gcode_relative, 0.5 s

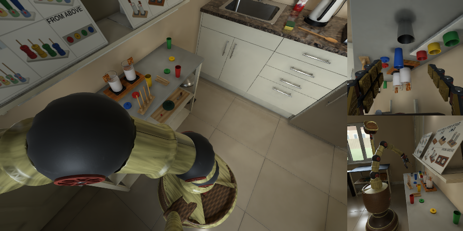R 477 338 155, 50 -59 -64, 76 64 0, 85. Base. Camera 27 152 687, 40 -34 -85, -65 -76 1

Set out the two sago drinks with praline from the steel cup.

G91 G1 X-4.5 Y3.6 Z21.7 A0.0 B0.0 C0.0 S99.7
